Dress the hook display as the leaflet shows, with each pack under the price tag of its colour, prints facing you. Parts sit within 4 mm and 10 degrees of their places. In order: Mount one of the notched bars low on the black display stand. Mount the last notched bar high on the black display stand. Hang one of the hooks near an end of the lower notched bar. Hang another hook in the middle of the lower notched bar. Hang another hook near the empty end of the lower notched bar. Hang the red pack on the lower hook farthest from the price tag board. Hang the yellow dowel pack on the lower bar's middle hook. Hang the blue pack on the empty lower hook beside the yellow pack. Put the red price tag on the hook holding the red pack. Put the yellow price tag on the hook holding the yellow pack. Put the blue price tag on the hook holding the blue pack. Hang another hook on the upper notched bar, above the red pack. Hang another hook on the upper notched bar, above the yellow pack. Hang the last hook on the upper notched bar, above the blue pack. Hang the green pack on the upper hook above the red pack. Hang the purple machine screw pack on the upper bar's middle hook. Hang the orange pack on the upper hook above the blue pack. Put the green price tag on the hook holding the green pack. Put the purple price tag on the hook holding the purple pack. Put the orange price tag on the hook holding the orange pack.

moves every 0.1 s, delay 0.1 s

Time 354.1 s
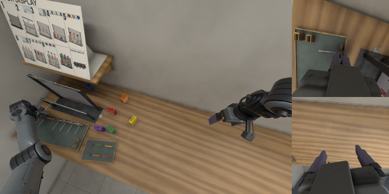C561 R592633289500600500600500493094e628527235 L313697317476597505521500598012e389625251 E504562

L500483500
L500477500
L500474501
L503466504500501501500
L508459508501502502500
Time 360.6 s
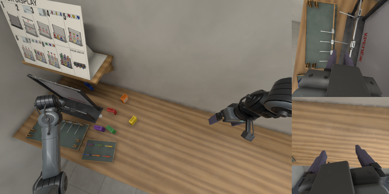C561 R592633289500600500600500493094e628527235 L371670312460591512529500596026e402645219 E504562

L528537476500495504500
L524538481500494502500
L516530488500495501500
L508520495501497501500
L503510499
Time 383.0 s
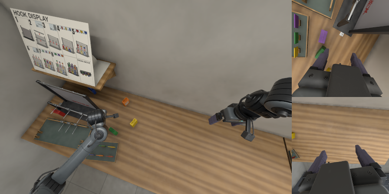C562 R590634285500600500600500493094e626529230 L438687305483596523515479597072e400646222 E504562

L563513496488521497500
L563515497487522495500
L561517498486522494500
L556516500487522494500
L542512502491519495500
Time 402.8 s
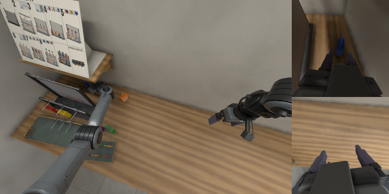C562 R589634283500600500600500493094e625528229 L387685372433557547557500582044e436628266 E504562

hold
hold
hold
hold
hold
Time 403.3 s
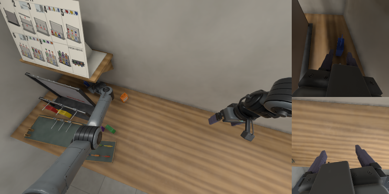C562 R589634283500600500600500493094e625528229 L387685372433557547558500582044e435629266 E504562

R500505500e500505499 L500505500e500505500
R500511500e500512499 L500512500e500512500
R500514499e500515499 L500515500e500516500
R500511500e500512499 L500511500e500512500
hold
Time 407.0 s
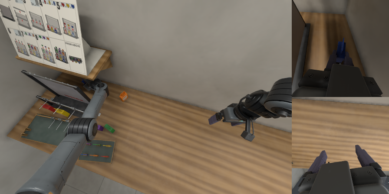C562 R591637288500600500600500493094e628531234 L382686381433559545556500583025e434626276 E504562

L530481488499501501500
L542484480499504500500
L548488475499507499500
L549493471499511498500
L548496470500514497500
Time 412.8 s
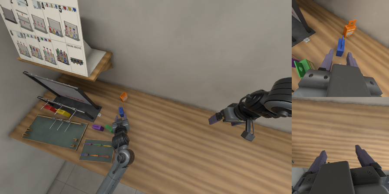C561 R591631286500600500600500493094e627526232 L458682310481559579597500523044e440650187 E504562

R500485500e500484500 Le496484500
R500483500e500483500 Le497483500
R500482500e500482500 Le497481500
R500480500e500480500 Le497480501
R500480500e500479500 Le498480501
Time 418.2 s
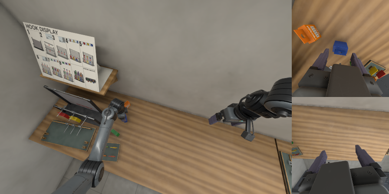C561 R591630290500600500600500493094e627524235 L455714325500600500522500402072e438646238 E504562

L501524500
L500520500
L500512500500500499500
hold
hold
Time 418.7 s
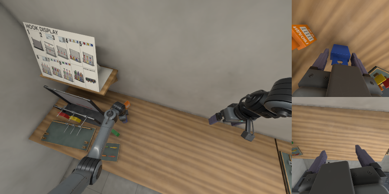C561 R591630290500600500600500493094e627524235 L455723324500600500522500402072e436645240 E504562

L500499500500500500497
L500500500
hold
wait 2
L500500500500500500497
hold
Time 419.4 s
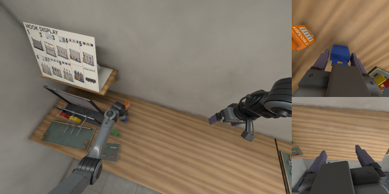C561 R591630290500600500600500493094e627524235 L455723325501600500522500402067e436645240 E504562

L500500500500500500497
hold
L500500500500500500497
hold
L500500500500500500497
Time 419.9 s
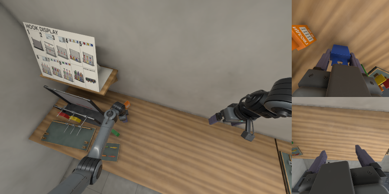C561 R591630290500600500600500493094e627524235 L455723325501600500522500402060e436645240 E504562

hold
L500500500500500500497
hold
L500500500500500500497
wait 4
L500493500
L499484500
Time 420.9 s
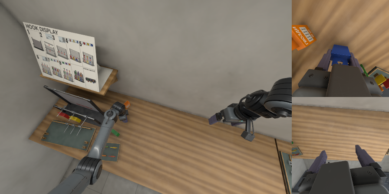C561 R591630290500600500600500493094e627524235 L455722324501600500522500402055e436645240 E504562

L497470500502500501500
L493459498504499503500
L484454489508497504500
L474455480512495505500
L465464471514493505500
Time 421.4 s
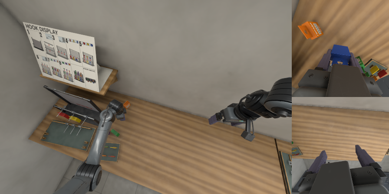C561 R591629290500600500600500493094e627524235 L450703322496599509524510404055e433649226 E504562

L460472467514491505500
L457480465514490503500
L454487466514489500500
L452494468513487497500
L450499470511487495500e513490443
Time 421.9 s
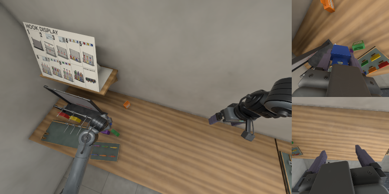C561 R591630290500600500600500493094e627524235 L425690302487593535543537418055e416645194 E504562

L448504474509486492500e553498459
L448510477508485490500e570503487
L450516483506485488500e550507515
L452519487503484486500e524509534
L452522494500483483500e501511549
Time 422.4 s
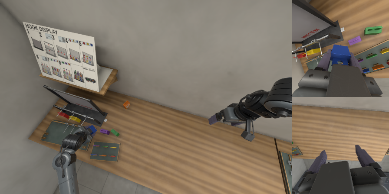C561 R591630290500600500600500493094e627524235 L400696291493589545568537437055e441647192 E504562

L454527503498482480500e481509557
L461527518497481479500e469505558
L473524530496482480500e467500555
L488517532497487485500e477497541
L498508526499492492500
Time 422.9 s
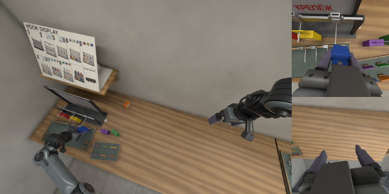C561 R591630290500600500600500493094e627524235 L380710301514590542594502465055e428649220 E504562

L503503515499496497500
L503501507
L500499503
hold
hold
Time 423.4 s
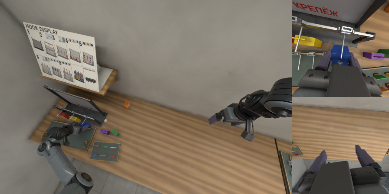C561 R591630290500600500600500493094e627524235 L380710306514590542595499468055e427648223 E504562

hold
hold
L502501504499499501500
L504502509497499502500
L504502509494500502500
L502501507492500503500
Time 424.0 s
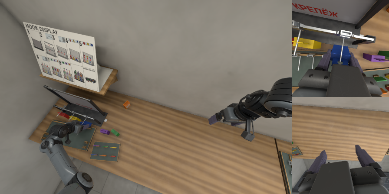C561 R591630290500600500600500493094e627524235 L382711308512592537595500469055e426648224 E504562

L501501505491500503500
L502502503490500503500
L501502502490500503500
L500501502490500504500
L500501502490500504500
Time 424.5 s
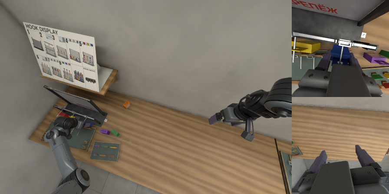C561 R591630290500600500600500493094e627524235 L382712310505598518595501469055e422647227 E504562

L500501502489500503500
L501501502489500503500
L501501503491500504500
L501503502494500502500
L500504502497500501500
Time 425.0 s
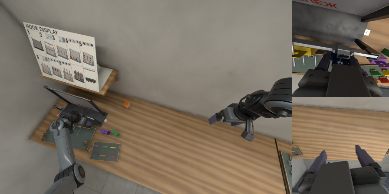C561 R591630290500600500600500493094e627524235 L383714311500600502595500469055e417645233 E504562

L500503502
hold
hold
L500500500500500500517
hold
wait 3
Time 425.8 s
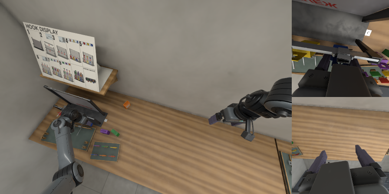C561 R591630290500600500600500493094e627524235 L383714312500600501595501469062e416645233 E504562

hold
hold
hold
L500488499
L501475498500498501500
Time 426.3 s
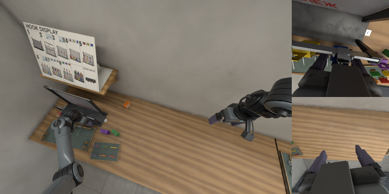C561 R591630290500600500600500493094e627524235 L383712311500600501595501469072e417645233 E504562

L502468490501492505500
L504469478502484509460
L514477465504477514460
L526485459506473517460
L536494456508472514460
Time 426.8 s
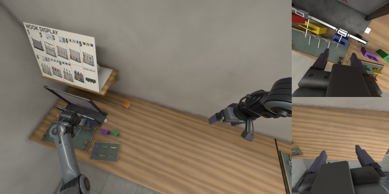C561 R591630290500600500600500493094e627524235 L389698298479598504598521502057e423649212 E504562

L540500457510471511460
L542506458511470507500
L543510458511469504500
L543514458512467502500
L543516458513466500500
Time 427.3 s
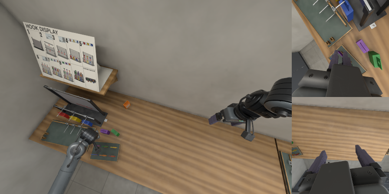C561 R591630290500600500600500493094e627524235 L414702274462592506572526564017e397637190 E504562

L543519458513464497500
L543522460513463496500
L542525463512464495500
L537526468511467495500
L529522478508476496500
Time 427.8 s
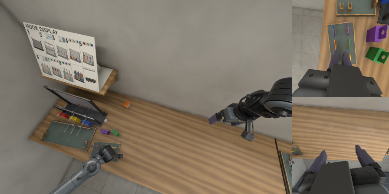C561 R591630290500600500600500493094e627524235 L434713255465594504523505597017e387632199 E504562

L518516489505485498500
L510510495502492499500
L505505498
L501502499500500500500
L500500500
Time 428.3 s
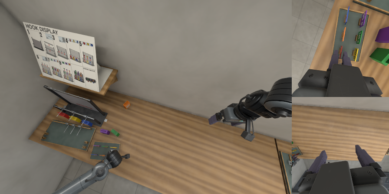C561 R591630290500600500600500493094e627524235 L439718252466594503509500600017e388634202 E504562

hold
hold
hold
L498505502
L497510503
L498516501
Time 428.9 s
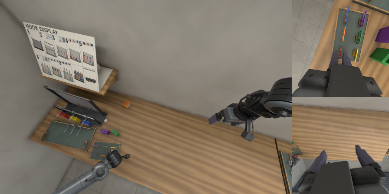C561 R591630290500600500600500493094e627524235 L439719253466594503509500600017e389635202 E504562

L499520500
L500514500
hold
L500500500
L500500500500499500483
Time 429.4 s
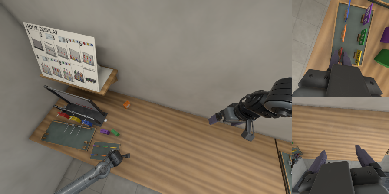C561 R591630290500600500600500493094e627524235 L438725253466594503509500600017e391636202 E504562

L500500500
hold
hold
hold
hold
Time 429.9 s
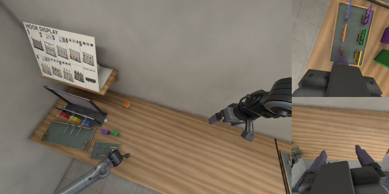C561 R591630290500600500600500493094e627524235 L438725253466594503508500600002e391636202 E504562

hold
hold
L500487500
L498475502
L487472509498502501500
L475475518497503503500
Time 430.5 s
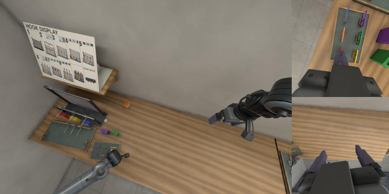C561 R591630290500600500600500493094e627524235 L436717255466594503510501600002e389634200 E504562

L466478525497502504500
L460479531497502504500e510503486
L457481532497502503500e514506488
L456483532497502503500
L455483534497503503500
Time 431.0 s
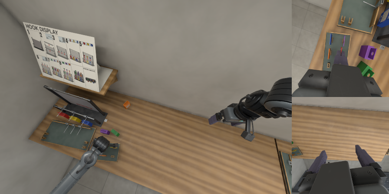C561 R591630290500600500600500493094e627524235 L412705272460592498514509599002e394636193 E504562

L455483536498503502500
L456485535499502502500
L456486534499502502500
L455486535499502501500
L456487535499503501500
